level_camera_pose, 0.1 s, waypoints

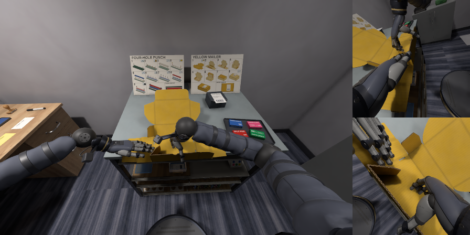R 5 522 304, 12 96 -26, -36 29 89, 96, tips 16 -21 117, 21 87 125, 2 100 123, -12 90 122, -28 91 108. L -197 524 246, 22 94 -26, -89 9 -45, 29, tips 56 -104 74, 26 -143 98, 5 -153 102, -18 -146 97, -40 -123 85. Base. Head -2 44. Camera 1411, 0 69 72, 100 0 0
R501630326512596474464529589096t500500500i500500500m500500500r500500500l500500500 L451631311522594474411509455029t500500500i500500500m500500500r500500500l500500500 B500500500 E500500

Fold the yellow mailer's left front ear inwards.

R502634324513594468464534587086t499503501m502497503 L458631310522593472412507454030i501499499r500500499l500499499 E503500
